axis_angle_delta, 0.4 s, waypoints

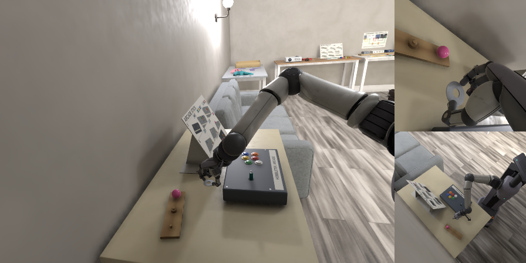R 538 -288 87, 3 -2 -100, 73 -69 3, 20, tips 14 16 91, 14 60 92, 6 37 58, -8 34 51. Base. Camera 542 379 553, 3 -93 -37, -100 0 -9

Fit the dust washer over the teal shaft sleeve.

position: -11.3 -3.1 2.2; rotation: 0.11 0.13 -0.99 1.0; gripper: 0.5; thumb: -0.1 0.2 -0.1; index: 0.1 -0.5 -0.1; middle: 0.0 0.0 0.0; ring: 0.0 0.0 0.0
base: 0.0 0.0 0.0
